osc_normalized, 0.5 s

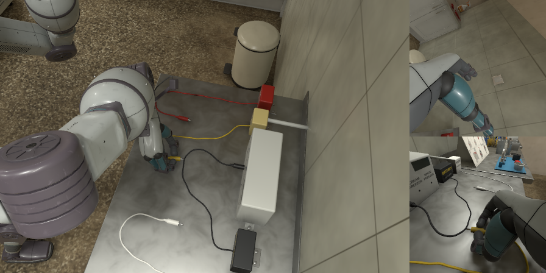R 726 -86 -1, 45 -14 -88, -30 -95 0, 0, tips 25 41 133, 27 69 135, 9 55 92. L 687 302 388, 89 -43 17, -46 -87 19, 119, tips 21 13 152, 30 -130 154, 6 -130 154. Camera 729 -507 823, 10 51 -85, 99 -12 4

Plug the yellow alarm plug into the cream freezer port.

[-0.070, -0.001, 0.195, 0.000, 0.000, 0.000, 0.99, 0.000, 0.004, 0.001, -0.003, -0.005, 0.003, 0.000, 0.001, -0.041, 0.000, 0.001, 0.000, 0.000, 0.000, 0.000, -1.00, 0.000, 0.000, 0.000, 0.000, 0.000, 0.000, 0.000, 0.000, 0.000]
